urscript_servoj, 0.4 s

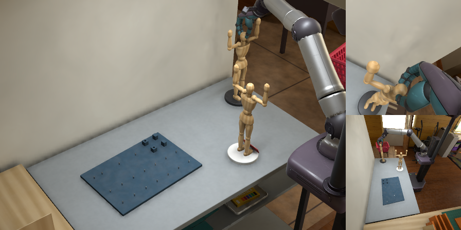R joints 16 52 -14 45 29 50 -26, 758 -214 354, 1 4 -100, 99 -10 0, 23, tips 14 27 124, 23 65 125, 5 64 125, -10 43 56, -22 42 51. Torso joints 689. Base. Camera -703 1328 1517, 62 -49 -61, -62 -79 0
servoj([0.2750, 0.9106, -0.2400, 0.7869, 0.5009, 0.8694, -0.4618])
rq_move(194)
set_thumb([0.014, 0.027, 0.124])
set_index([0.023, 0.065, 0.125])
set_middle([0.005, 0.064, 0.125])
set_ring([-0.010, 0.043, 0.056])
set_little([-0.022, 0.042, 0.051])
set_torso([0.689])
set_base([0.000, 0.000, 0.0000])

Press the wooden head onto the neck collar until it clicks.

servoj([0.2743, 0.9007, -0.2425, 0.7789, 0.4972, 0.8853, -0.4554])
rq_move(148)
set_thumb([0.015, 0.018, 0.124])
set_index([0.023, 0.074, 0.125])
set_middle([0.005, 0.074, 0.125])
set_ring([-0.010, 0.041, 0.062])
set_little([-0.021, 0.040, 0.056])
set_base([0.000, 0.000, 0.0003])
